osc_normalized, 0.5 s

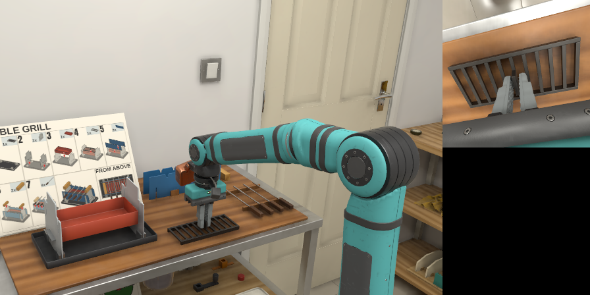R 622 71 37, 0 0 -100, -5 100 0, 11. Camera -498 699 742, 81 -48 -35, -50 -87 6

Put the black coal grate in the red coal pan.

[-0.003, 0.001, 0.200, 0.000, 0.000, 0.000, 1.00]
